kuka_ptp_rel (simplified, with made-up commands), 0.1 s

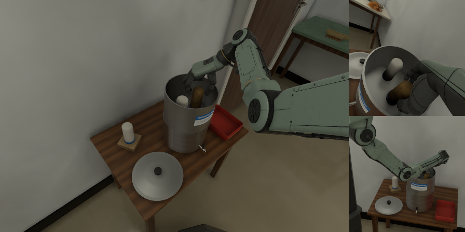R joints 16 33 64 37 -94 -83, 672 -39 911, -1 0 -100, 32 95 0, 57, tips 20 18 148, 31 94 150, 8 94 150, -13 48 77. Torso joints 744. Base. Camera 101 247 1434, 64 -21 -74, -23 -97 7

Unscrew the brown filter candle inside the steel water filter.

PTP_REL {A1 -0.41, A2 -2.88, A3 4.73, A4 -2.22, A5 3.62, A6 8.75}
GRIP(55.8)
